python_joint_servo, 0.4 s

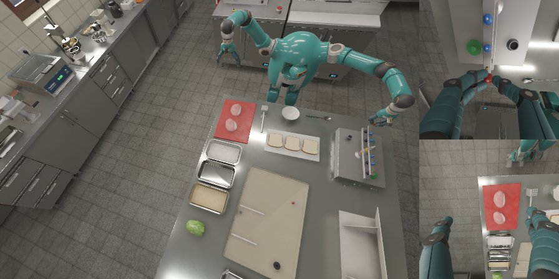R joints -3 147 14 63 -37 106 85, 385 -456 444, 0 0 -100, 0 100 0, 126, tips 0 -75 146, 12 74 147, -12 74 147. L joints 93 77 -66 58 -90 108 -90, 511 514 224, -10 8 -99, -4 -100 -8, 6, tips 0 13 145, 12 -10 147, -12 -10 147. Torso joints 470. Base. Camera 1354 -183 1257, -41 -24 -88, -30 95 -12
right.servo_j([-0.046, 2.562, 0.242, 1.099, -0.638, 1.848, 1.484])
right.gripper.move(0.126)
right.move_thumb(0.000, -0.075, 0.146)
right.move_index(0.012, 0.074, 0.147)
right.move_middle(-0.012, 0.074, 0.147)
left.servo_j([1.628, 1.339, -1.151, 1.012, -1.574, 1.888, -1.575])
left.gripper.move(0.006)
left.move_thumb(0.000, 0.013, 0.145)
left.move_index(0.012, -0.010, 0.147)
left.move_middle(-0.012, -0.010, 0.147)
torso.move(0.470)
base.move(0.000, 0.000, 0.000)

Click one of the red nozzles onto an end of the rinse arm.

right.servo_j([-0.047, 2.562, 0.242, 1.097, -0.638, 1.849, 1.484])
left.servo_j([1.619, 1.327, -1.159, 0.980, -1.589, 1.878, -1.599])
left.gripper.move(0.000)
left.move_thumb(0.000, 0.008, 0.143)
left.move_index(0.012, -0.006, 0.145)
left.move_middle(-0.012, -0.004, 0.144)
